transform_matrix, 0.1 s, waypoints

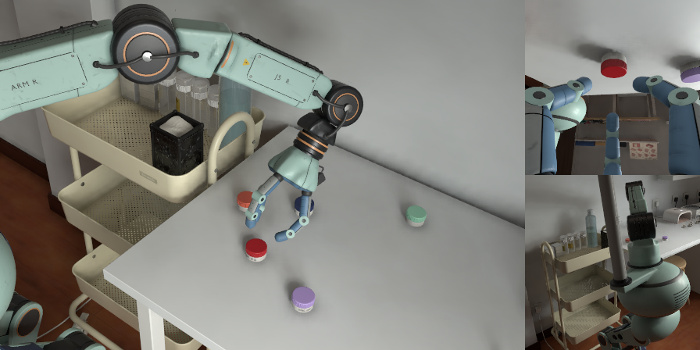R 286 -450 69, -63 17 -76, -59 -74 32, 57, tips 0 -37 146, 32 18 147, -31 18 146. Base. Camera -433 -831 821, 69 37 -62, 52 -85 6
matrix: 0.510 -0.590 -0.626 0.286 -0.650 -0.741 0.168 -0.450 -0.563 0.321 -0.761 0.069; gripper: 0.057; thumb: 0.000 -0.037 0.146; index: 0.032 0.018 0.147; middle: -0.031 0.018 0.146
base: 0.000 0.000 0.000

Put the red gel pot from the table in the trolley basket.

matrix: 0.512 -0.589 -0.625 0.269 -0.649 -0.742 0.166 -0.446 -0.562 0.321 -0.762 0.037
base: -0.001 0.000 0.000
